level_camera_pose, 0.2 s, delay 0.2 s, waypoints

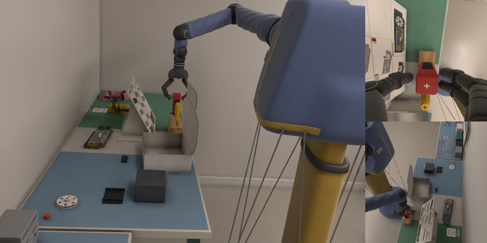R 4 469 1799, 0 100 0, 99 0 10, 57, tips 0 -40 165, 15 39 167, -15 39 167. Camera 666, 3 32 95, 100 -8 0
R501617700500600500599500510057t500500500i500500500m500500500

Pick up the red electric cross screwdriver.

R501624700500600499599500510055t500500499
